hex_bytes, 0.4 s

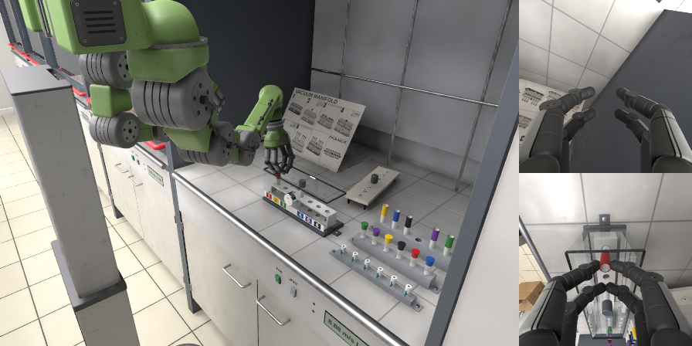R 74 569 1122, 15 97 -18, 77 -1 63, 11, tips 18 -14 147, 18 14 146, -18 7 144, -18 -7 144. L -194 429 1402, 18 91 39, -92 1 40, 29, tips 18 22 147, 18 -23 146, -18 -22 146, -18 22 146. Base. Camera 695, 0 46 89, 100 1 0

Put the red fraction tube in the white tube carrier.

800800800800800800DD18007B980880085980C8008408038007C18037FA803802800800800C45800800800800800800800800800800800800800800800
